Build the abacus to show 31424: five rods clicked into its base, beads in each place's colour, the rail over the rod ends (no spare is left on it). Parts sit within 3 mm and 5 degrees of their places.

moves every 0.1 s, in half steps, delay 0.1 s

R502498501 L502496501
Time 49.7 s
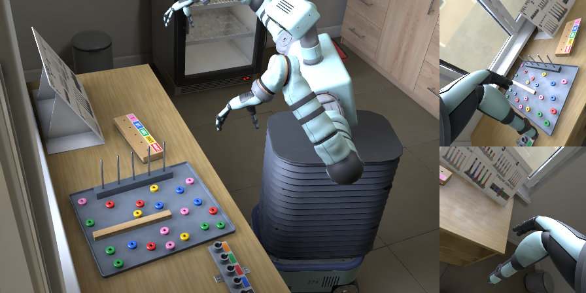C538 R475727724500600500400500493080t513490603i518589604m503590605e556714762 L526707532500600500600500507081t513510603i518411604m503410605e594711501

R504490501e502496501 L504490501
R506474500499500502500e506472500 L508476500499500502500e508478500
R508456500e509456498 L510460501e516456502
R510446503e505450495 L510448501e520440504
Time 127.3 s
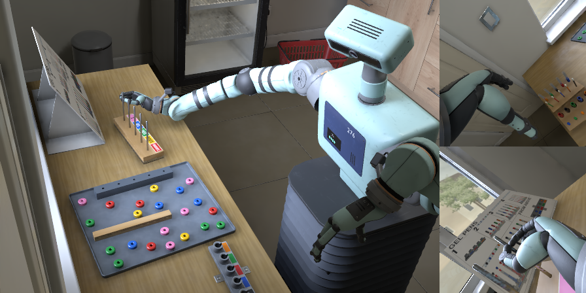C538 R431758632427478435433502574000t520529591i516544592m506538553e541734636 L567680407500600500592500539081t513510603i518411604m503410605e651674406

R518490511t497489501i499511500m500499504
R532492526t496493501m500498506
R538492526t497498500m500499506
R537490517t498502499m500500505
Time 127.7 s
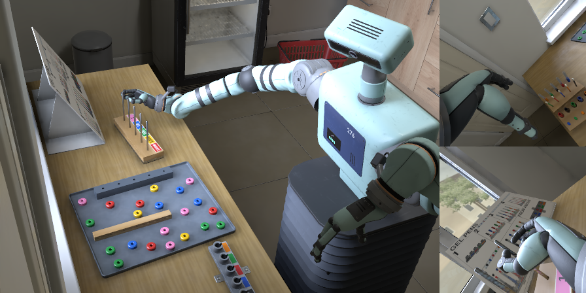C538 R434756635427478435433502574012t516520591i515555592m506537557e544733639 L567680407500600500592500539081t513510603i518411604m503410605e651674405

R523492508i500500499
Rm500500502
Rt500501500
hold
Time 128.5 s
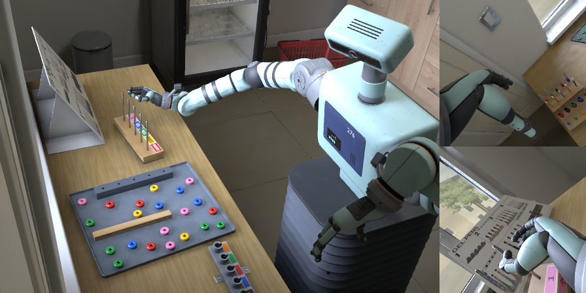C538 R439755637427478435433502574013t515522592i514558594m506537562e549731643 L567680407500600500592500539081t513510603i518411604m503410605e651674405

R502496499t499472509i499525507
Rt499477502i501519500
Rt498488499i501509499
hold
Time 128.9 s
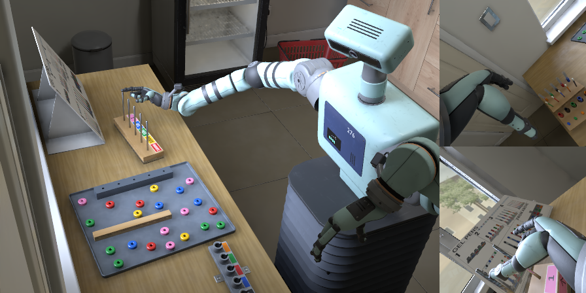C538 R439755637427478435433502574053t514495604i513585605m506537562e549731643 L567680407500600500592500539081t513510603i518411604m503410605e651674405

Rt499498500i500501500
hold
hold
Re507516496
Re516532488
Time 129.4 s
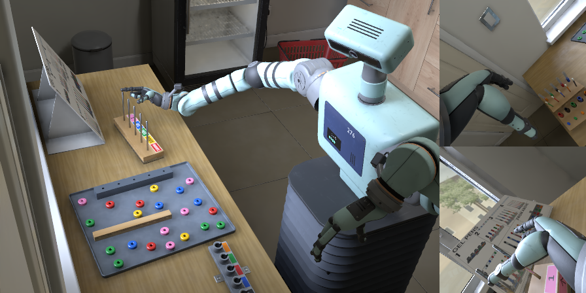C538 R439755637427478435433502574061t513489603i513589604m506537562e549731643 L567680407500600500592500539081t513510603i518411604m503410605e651674405

Re517540484
Re516538482
Re512538479
Re508534477
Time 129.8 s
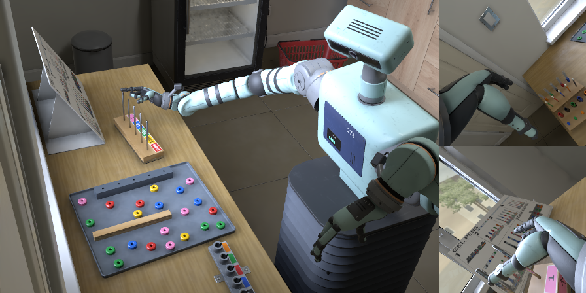C538 R439755637427478435433502574060t513490603i513589604m506536562e552739640 L567680407500600500592500539081t513510603i518411604m503410605e651675405

hold
hold
R502496501
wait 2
R516500486503500497500t500507501i500497501
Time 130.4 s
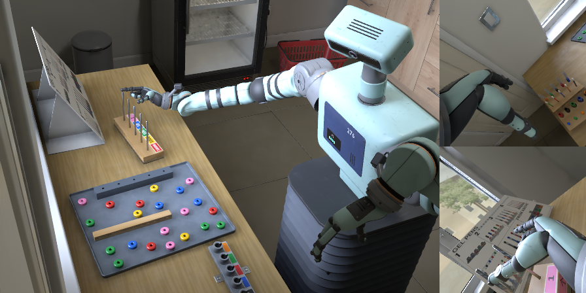C538 R439755637427478435433502574060t513490603i513589604m506537562e554743638 L567680407500600500592500539081t513510603i518411604m503410605e651674405

R534502468509498492500t500513501i500492501
R554504451514496487500t500515501i500489501
R568504438516494486500t500512500i500488500
R574504432519494485500t500512500i500487500
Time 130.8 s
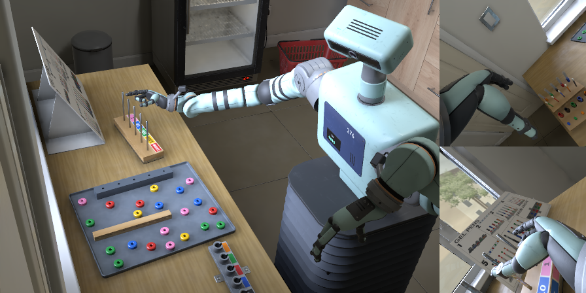C538 R443756632427484434433502574048t513499605i513583605m506537562e563746639 L567680407500600500592500539081t513510603i518411604m503410605e651675405

R570506428519494485500t500512500i499487500
R567508424521494483500t500507500i500488500
R562510420521492483500t500504500i500495500e557530468
R553510415521492483500i500497500e543524466
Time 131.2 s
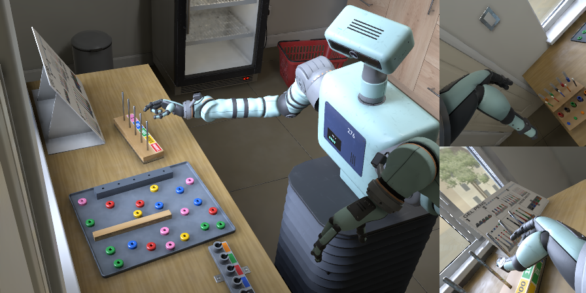C538 R460759615429506430430500572024t513514605i513566605m506537562e581756633 L567680407500600500592500539081t513510603i518411604m503410605e651674406

R544512411522492481500t500498500
R533514405520492481500t501507499i501490499m500500499
R522514402520492481500t500502500i500499500m500500501
R510512401522494481500t501509499i501493499m499500500
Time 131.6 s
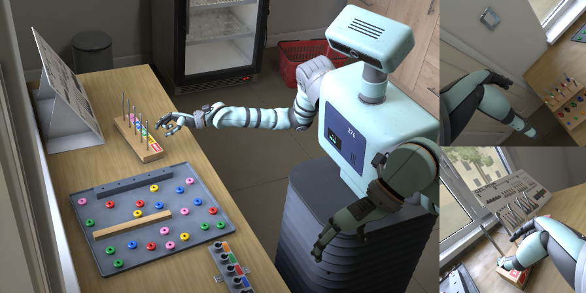C538 R470763596434527430427499568021t513515604i513561605m506537562e588762624 L567680407500600500592500539081t513510603i518411604m503410605e651674406

R501514401522494481500t500499500i500504500m500500501
R492514402520494481500e456522442
R486514402519494483500e446518441
R482514403519494483500
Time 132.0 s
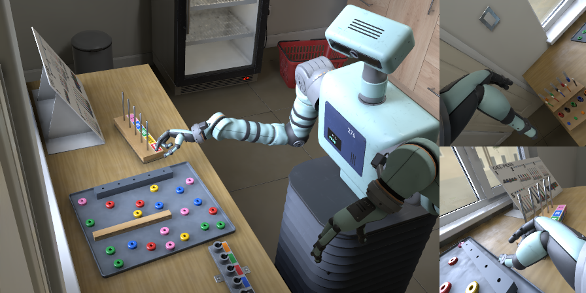C538 R471768574442547433424499565017t513519604i513560605m505536562e582768609 L567680407500600500592500539081t513510603i518411604m503410605e651674406

R480512403519494483500e435508442
R481512405519494483500e433498452
R481512413517494484500e435492459
R486508434514496487500e444490471
